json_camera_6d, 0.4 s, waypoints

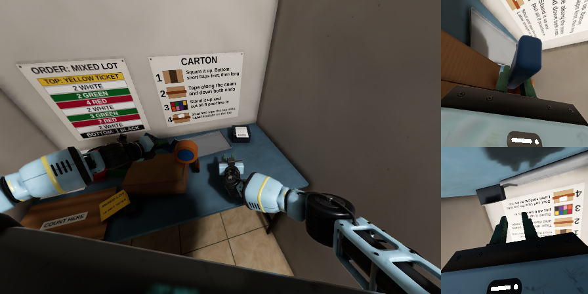R 42 48 766, -6 -50 86, -100 5 -4, 30. L -257 -13 664, 44 -21 87, 65 -60 -47, 22. Base. Head 9 41. Camera 649, 0 -75 -66
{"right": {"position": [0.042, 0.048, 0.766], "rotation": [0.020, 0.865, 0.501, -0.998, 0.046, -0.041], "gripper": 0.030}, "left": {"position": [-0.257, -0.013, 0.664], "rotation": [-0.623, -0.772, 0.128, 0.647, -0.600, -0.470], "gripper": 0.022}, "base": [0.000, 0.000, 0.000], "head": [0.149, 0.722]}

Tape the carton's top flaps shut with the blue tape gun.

{"right": {"position": [0.043, 0.048, 0.766], "rotation": [0.019, 0.866, 0.500, -0.998, 0.046, -0.042], "gripper": 0.030}, "left": {"position": [-0.224, -0.032, 0.651], "rotation": [-0.526, -0.847, 0.069, 0.767, -0.508, -0.392], "gripper": 0.000}, "base": [0.000, 0.000, 0.000], "head": [0.152, 0.723]}
